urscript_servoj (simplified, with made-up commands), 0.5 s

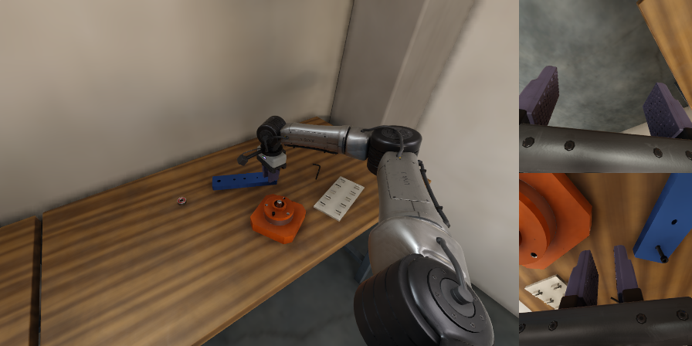R joints 109 100 -117 86 -93 82 -62, 311 -711 965, -1 1 -100, 75 -66 -1, 21. L joints 101 27 -86 97 101 -98 71, 517 82 1158, 0 0 -100, 0 -100 0, 94. Torso joints 358. Base. Head -75 40. Camera 182 -82 1517, 20 -74 -65, -97 -26 0
right: servoj([1.9024, 1.7523, -2.0466, 1.5020, -1.6159, 1.4249, -1.0788])
right: rq_move(197)
left: servoj([1.7564, 0.4692, -1.5011, 1.6856, 1.7541, -1.7030, 1.2347])
left: rq_move(0)
set_torso([0.358])
set_base([0.000, 0.000, 0.0000])
set_head([-1.3083, 0.7017])

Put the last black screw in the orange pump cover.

right: servoj([1.7795, 1.5265, -2.1436, 0.9821, -1.3592, 1.2750, -1.6727])
left: servoj([1.7562, 0.4702, -1.5011, 1.6868, 1.7547, -1.7033, 1.2350])
